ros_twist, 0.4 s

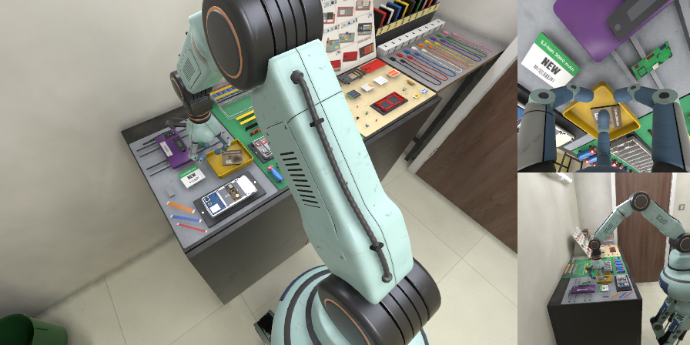R 527 10 33, -1 0 -100, 36 -93 0, 32, tips 0 -24 133, 20 12 133, -21 12 133. Camera 29 169 643, 47 -33 -82, -57 -82 0

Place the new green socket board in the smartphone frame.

twist: {linear: {x: 0.070, y: -0.003, z: -0.005}, angular: {x: 0.00, y: -0.01, z: -1.15}}
gripper: {position: 0.032}
thumb: {thumb_x: 0.000, thumb_y: 0.000, thumb_z: 0.000}
index: {index_x: 0.000, index_y: 0.000, index_z: 0.000}
middle: {middle_x: 0.000, middle_y: 0.000, middle_z: 0.000}
